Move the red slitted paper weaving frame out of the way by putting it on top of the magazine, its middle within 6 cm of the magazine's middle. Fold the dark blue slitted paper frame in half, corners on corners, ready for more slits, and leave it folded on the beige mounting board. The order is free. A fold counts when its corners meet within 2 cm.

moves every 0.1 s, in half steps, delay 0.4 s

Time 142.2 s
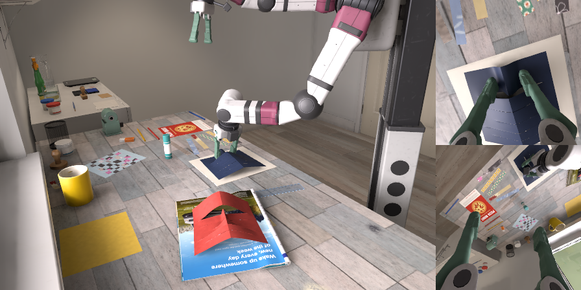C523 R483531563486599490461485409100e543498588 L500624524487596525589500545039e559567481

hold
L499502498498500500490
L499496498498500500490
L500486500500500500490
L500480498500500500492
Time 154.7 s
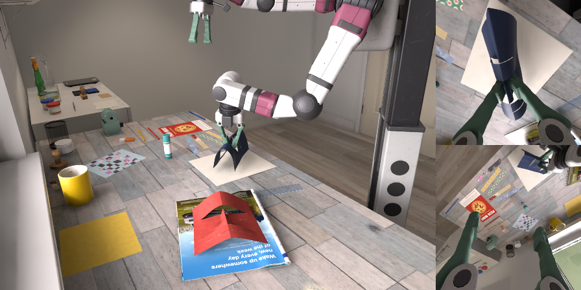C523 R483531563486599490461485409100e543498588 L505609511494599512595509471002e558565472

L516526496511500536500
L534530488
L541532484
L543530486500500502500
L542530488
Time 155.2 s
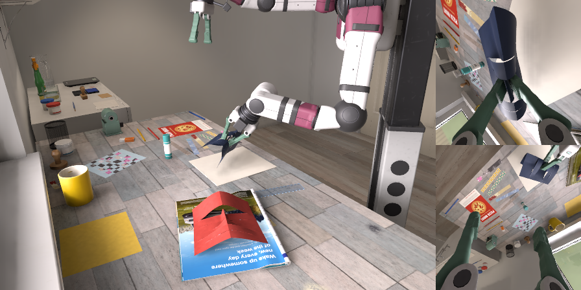C523 R483531563486599490461485409100e543498588 L501606510441575530571566477002e585570463

L540528488
L534526488
L529524491
L518514494
hold
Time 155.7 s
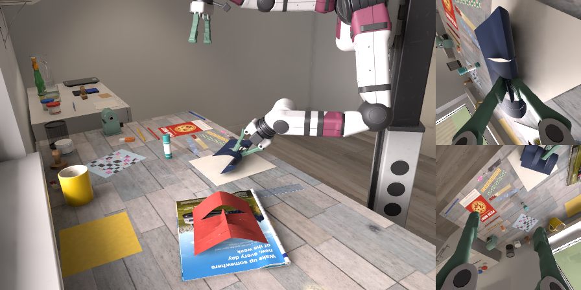C523 R483531563486599490461485409100e543498588 L511614506436571531567571478002e600570462

hold
hold
hold
hold
hold
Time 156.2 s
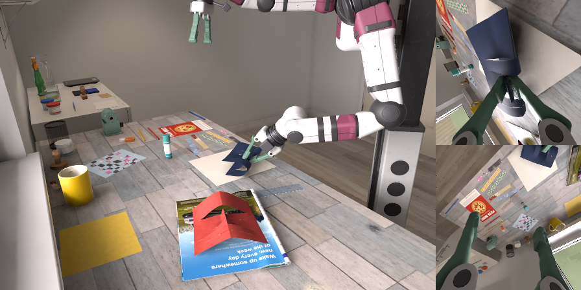C523 R483531563486599490461485409100e543498588 L518619504436570531567571478002e607569463

hold
hold
hold
hold
hold
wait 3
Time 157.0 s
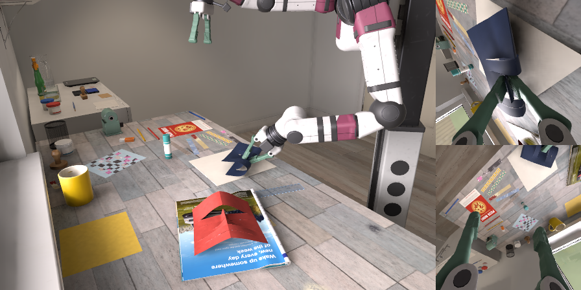C523 R483531563486599490461485409100e543498588 L517619504436571531567571478002e606569463

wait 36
L500500502500500498540
L498498501498500491540
L498498501494500482540
L500500500489500470540
L502504499488500460540
L505504497485500455538
L509506496483500452500
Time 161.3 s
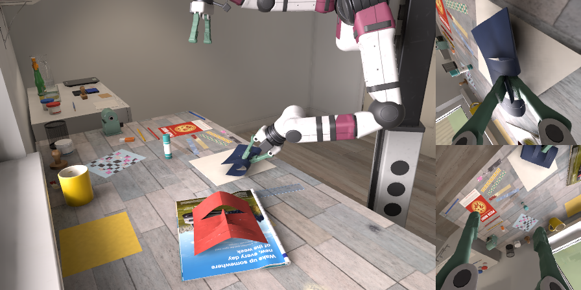C523 R483531563486599490461485409100e543498588 L517619505438572531569569478003e605569462

L511510497485500453500
L511512497487500455500
L514514495487500462500
L514516495489500470500
L511512499494500482500
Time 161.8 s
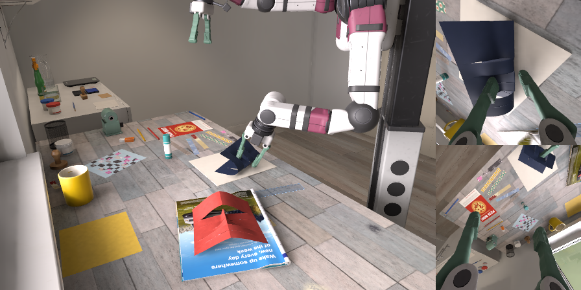C523 R483531563486599490461485409100e543498588 L518620504469593521589536471045e588571463

L506504500498500493500
L502486499
L502468500501500502500
L502458500501500504500
L504458499501500504500
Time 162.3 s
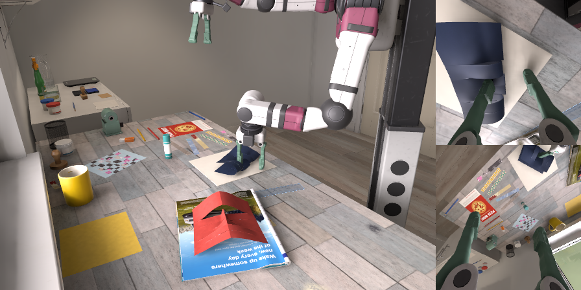C523 R483531563486599490461485409100e543498588 L521624503499599511595504470056e575570468

L509458496501500504500
L514460495501500504500
L511476497
L504494499
hold
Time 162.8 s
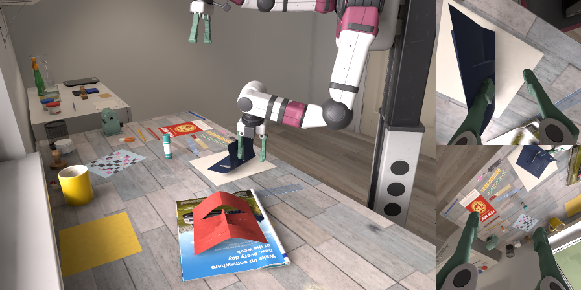C523 R483531563486599490461485409100e543498588 L522615503497599512595507470056e575569465

hold
hold
L510490502506514493494
L519482505511526488500
L522480504512530486500
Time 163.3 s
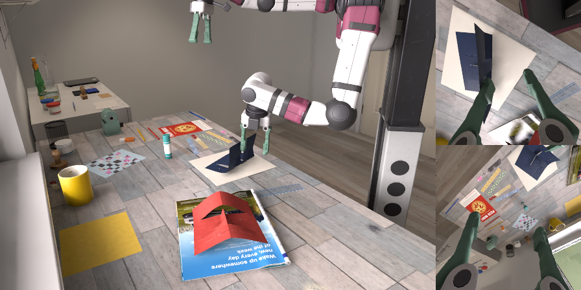C523 R483531563486599490461485409100e543498588 L524610502495599512595509470056e576569463

L524480504510530484500
L521480505510530484500
L516482508510528486500
L493488521506518491500
L465498532
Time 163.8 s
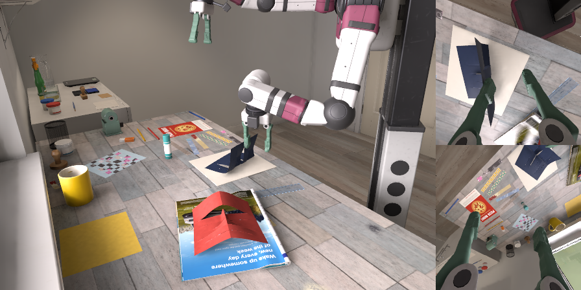C523 R483531563486599490461485409100e543498588 L528607503504598518589505455050e573567460

L453504538
L451504537
L456510536498500501500
L459520533497500505500
L462530529494498507500
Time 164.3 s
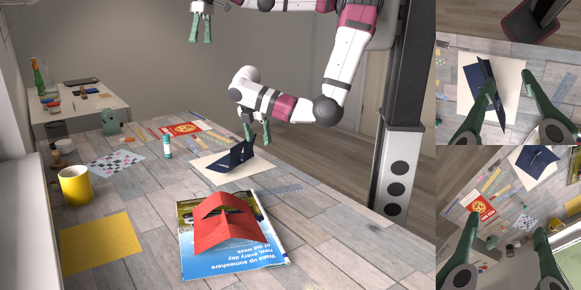C523 R483531563486599490461486409100e543498588 L527603507518596523579500439050e566566464

L466536526494498507500
L472542522494500507500
L477548519492500508500
L482548512492500508500
L490546508492500508500
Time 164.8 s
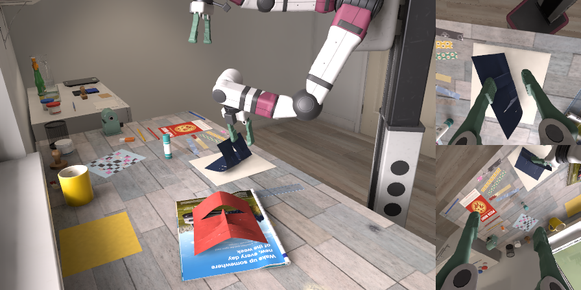C523 R483531563486599490461486409100e543498588 L515608517516597520579499439050e557565475

L497540503494500507500
L500532500497498505500
L500518500
L502504499
L506466493505500495500
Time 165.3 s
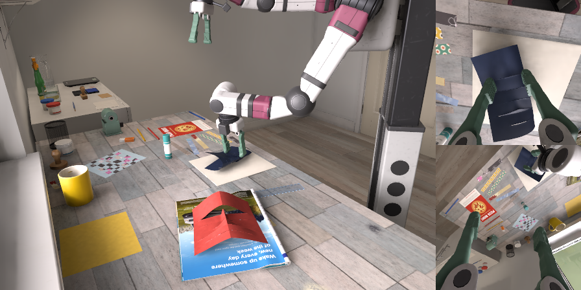C523 R483531563486599490461485409100e543498588 L509621522511599513579499439050e555565484

L514422487513500489500
L531410475516500487500
L551424461513500489500
L564440450511500490500
L567454449508502492500
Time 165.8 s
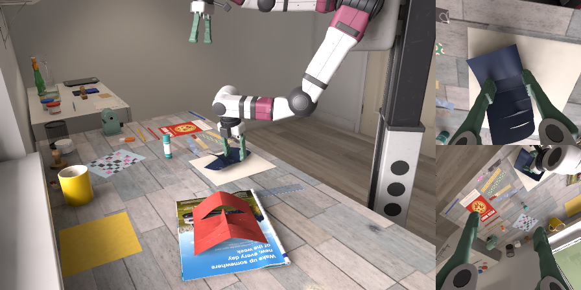C523 R483531563486599490461485409100e543498588 L510621521510599513579500439050e556565483

L543474468
L515492489
hold
hold
hold
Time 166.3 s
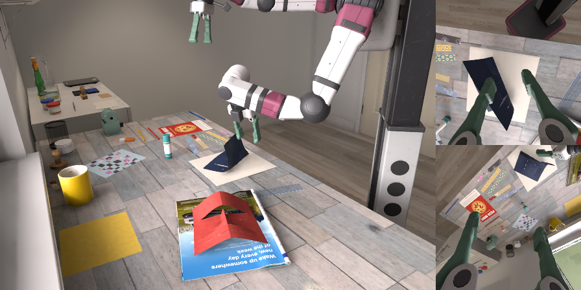C523 R483531563486599490461485409100e543498588 L523602511517596524579501439050e562565467

hold
hold
hold
hold
hold
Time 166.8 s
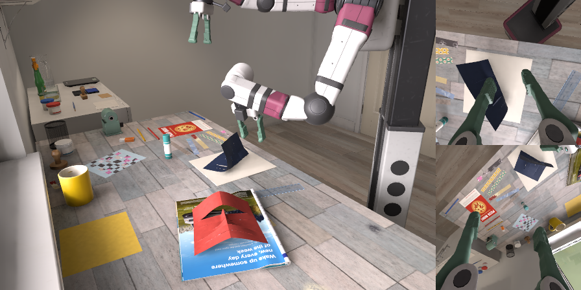C523 R483531563486599490461485409100e543498588 L524601510519595524579500439050e562565465

hold
L483500477490490508500
L464502456478482515500
L458502448473482518500
L456504454475484516500
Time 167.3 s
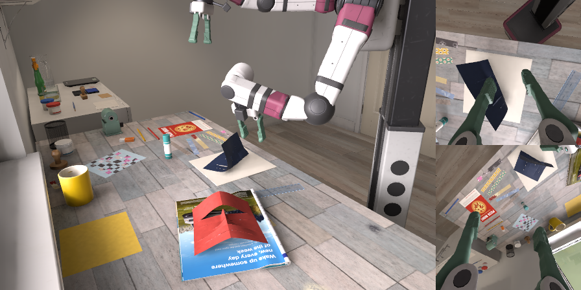C523 R483531563486599490461485409100e543498588 L524601509519595524579500439050e562565465

L453512482485490511500
L451520514
L451522529
L454524527
L459528524
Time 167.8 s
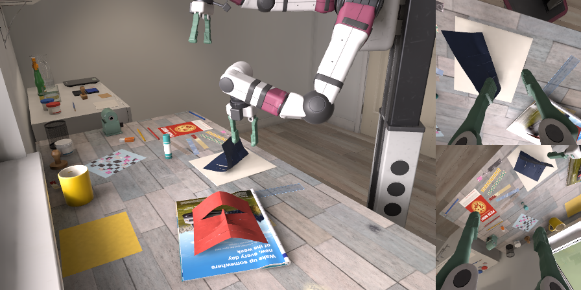C523 R483531563486599490461485409100e543498588 L516602499505600508586500450050e560563462

L465534522
L471542517
L476546514
L482548512
L489546510
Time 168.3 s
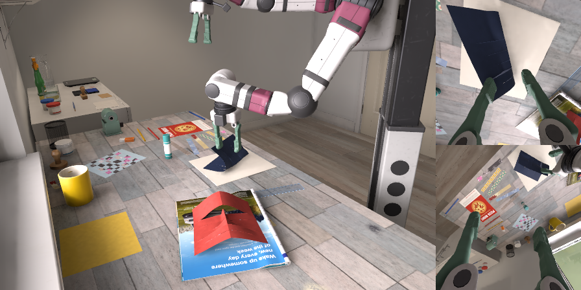C523 R483531563486599490461485409100e543498588 L503609505504600506587499451050e552561471

L495540503
L500530502
L500516500
L502502499
L510462494
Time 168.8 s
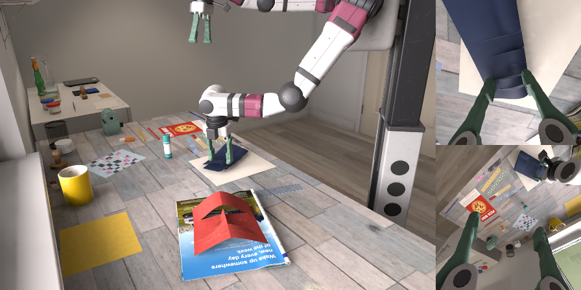C523 R483531563486599490461485409100e543498588 L497621508504600506587499451050e548560478

L518416488
L538402479
L554414468498500500500
L530450456493500502500
L493488453488500505500
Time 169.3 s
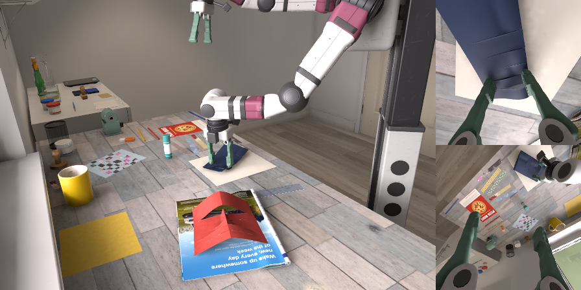C523 R483531563486599490461485409100e543498588 L497621508503600506587500451050e549561477

L472520478491500502500
L465538508496500499500
L469540517
L473534516
L480534513
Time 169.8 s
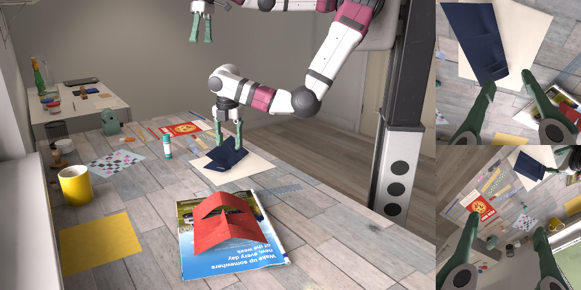C523 R483530563486599490461485409100e543498588 L504604498500600501587501451050e553561466

L485536511
L488540507
L488544505
L493540504
L500530502
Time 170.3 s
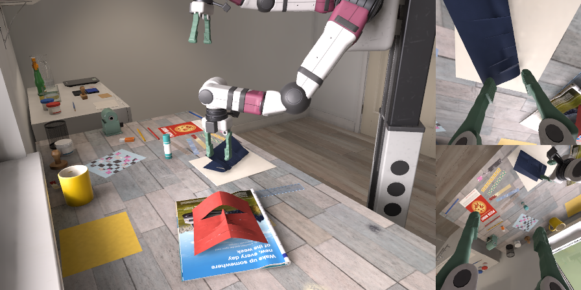C523 R483531563486599490461485409100e543498589 L496614501501600500587499451050e549559474

L502516499
L502506499
L505476497
L508440494
L515422489
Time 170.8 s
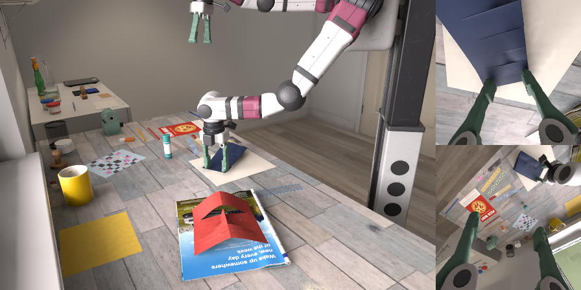C523 R483531563486599490461485409100e543498588 L493624503500600500587500451050e547559478

L523428489
L518456492
hold
hold
L498500500
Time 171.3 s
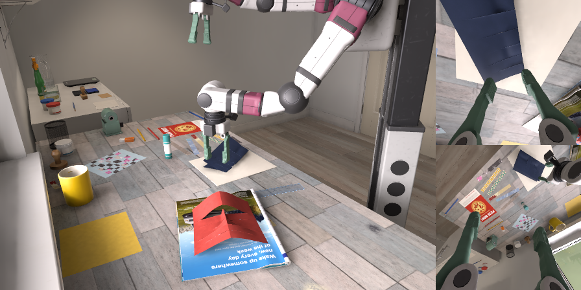C523 R482531563486599490461486409100e543498588 L495614502500600500587500451050e549559474

hold
hold
hold
hold
L512502532507500496500
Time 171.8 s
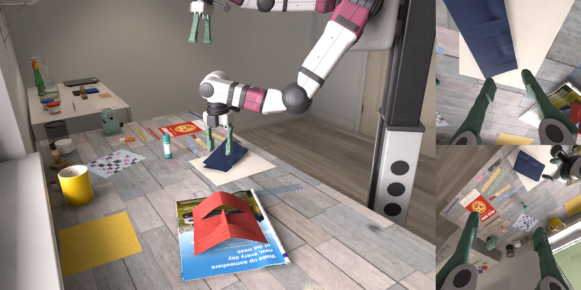C523 R483531563486599490461485409100e543498588 L497608501500600500587500451050e549559471

L524506566514500493500
L530506578515500491500
L527508571515500491500
L511528546
L496546517
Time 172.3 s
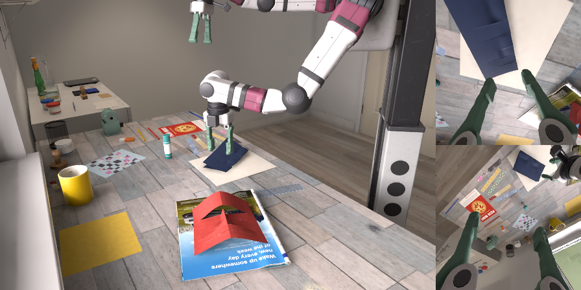C523 R483531563486599490461486409100e543498588 L498608503501600502587500451050e549560473

L495532503
L498514500502500500500
L498522501
L495536503
L495538503
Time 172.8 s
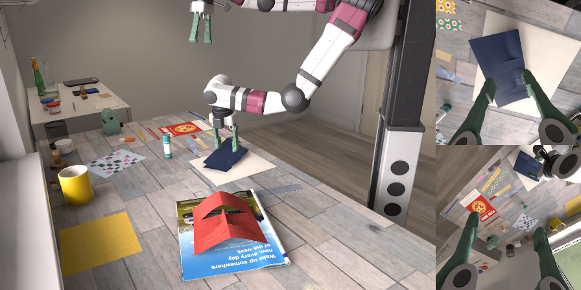C523 R483531563486599490461485409100e543498588 L502615518507599511587500451050e550562482

L498532501
L498518500
hold
L500504498
L501498496
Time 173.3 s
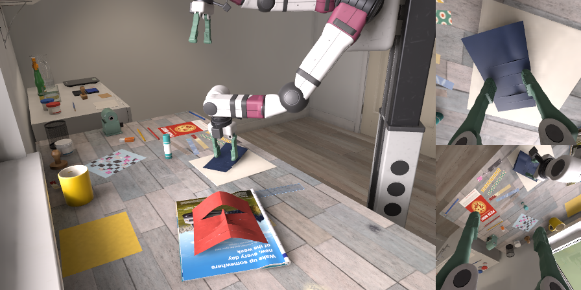C523 R483531563486599490461485409100e543498588 L501623519507599512587500451050e550562483

L508496485
L515496473
L518498470
L516498471
L509498482
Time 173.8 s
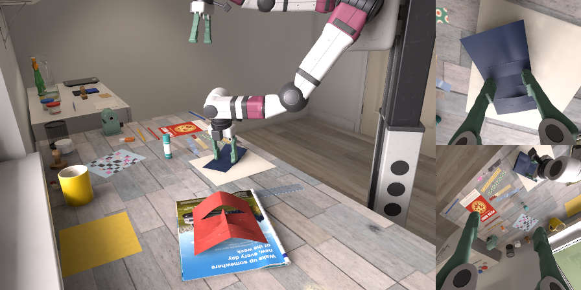C523 R483531563486599490461485409100e543498588 L501624518507599512587500451050e550562483

L503492495
L507464498
L512444493
L510460494
L504486499
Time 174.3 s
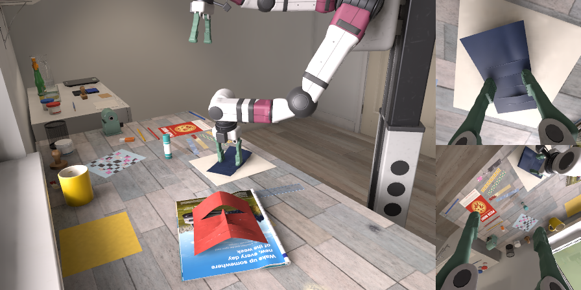C523 R483531563486599490461485409100e543498588 L505623512506599512587500451050e554564477

hold
L500500500
hold
hold
hold
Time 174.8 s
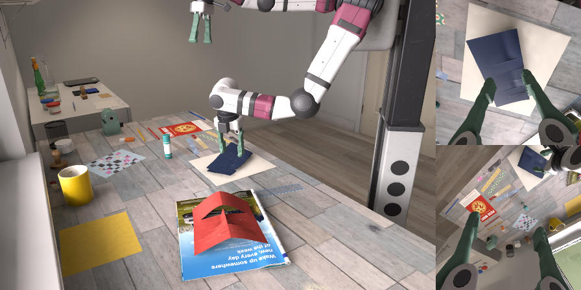C523 R483531563486599490461485409100e543498588 L507614511506599512587501451050e555564475

L518490534502500499500
L536482567507500496500
L544480579508500494500
L541484574507500496500
L521514547
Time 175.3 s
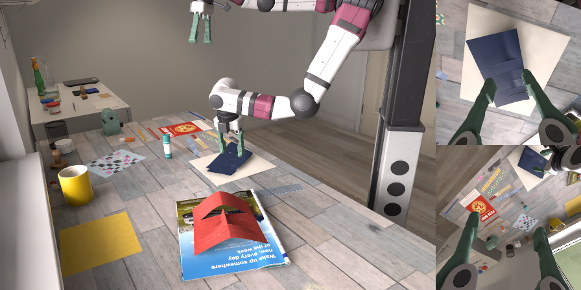C523 R483531563486599490461485409100e543498588 L507614511507599512587500451050e555564474

L500542516
L496532501500500498500
L500510498
L500518500
L497536503
